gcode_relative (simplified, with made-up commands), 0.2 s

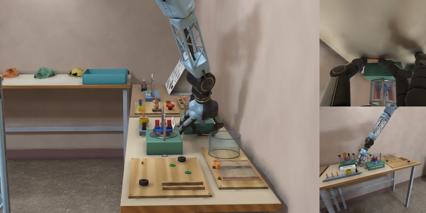R 745 -12 19, 29 44 -85, -86 50 -4, 31, tips 0 -28 177, 30 116 164, 0 27 178, -30 113 167. Camera 5 -1648 484, 31 93 -20, 95 -31 0

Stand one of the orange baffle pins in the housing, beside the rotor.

G91 G1 X0.0 Y0.0 Z0.0 A0.0 B0.0 C0.0 S15.5
M100 (index) 0.0 -2.4 1.4
M100 (ring) 0.0 -3.5 1.8
